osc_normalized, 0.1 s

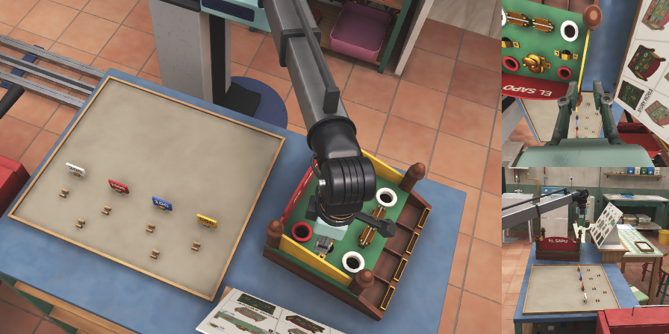R 493 -796 249, 0 0 -100, 8 -100 0, 26. Base. Camera 468 -1203 1147, -16 48 -86, 93 37 4

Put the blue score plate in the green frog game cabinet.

[-0.169, 0.010, -0.022, 0.000, 0.000, 0.000, 0.45, 0.000, 0.000, 0.000]
